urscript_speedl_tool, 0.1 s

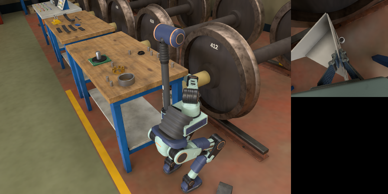R 218 1328 2095, 28 95 13, 36 2 -93, 3. Base. Camera 1730, -5 55 84, 100 9 0

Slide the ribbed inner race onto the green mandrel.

speedl(in_tool([0.002, 0.021, -0.003, -0.11, -0.07, -0.06]), a=5)
rq_move(255)
set_base([0.000, 0.000, 0.00])
